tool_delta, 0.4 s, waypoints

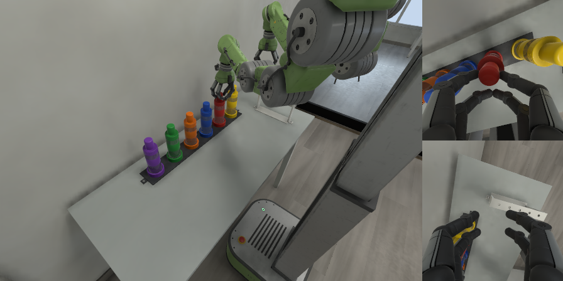R 305 469 1098, 8 100 5, 93 -5 -38, 46, tips 18 -31 147, 18 31 147, -18 31 146, -18 -31 147. L 71 564 929, -4 100 1, 88 3 47, 31, tips 19 18 142, 18 -30 145, -18 -7 141, -18 7 141. Base. Camera 1507, 2 69 73, 100 -2 0

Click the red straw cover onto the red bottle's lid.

R499502497500500500499t501499500i500500500m500500500r500500500 L499501480500500500542t500525504i500483501m500468505r500531505 B500500500
